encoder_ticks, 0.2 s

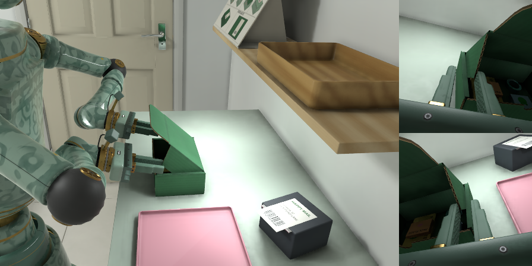R joints 80 34 -113 134 23 -126 153, 482 -113 898, 97 5 -23, 3 -100 -7, 18. L joints 77 36 -112 134 16 -122 146, 479 107 899, 97 -9 -21, -8 -100 3, 29. Torso joints 252. Base. Camera 467 -878 1366, 14 89 -43, 99 -14 3
2960,2440,757,3574,2308,611,3794,18,2928,2453,776,3576,2235,660,3705,29,252,0,0,2048

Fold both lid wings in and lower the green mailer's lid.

2939,2432,772,3566,2310,584,3795,11,2905,2443,795,3568,2245,631,3713,21,252,0,0,2048
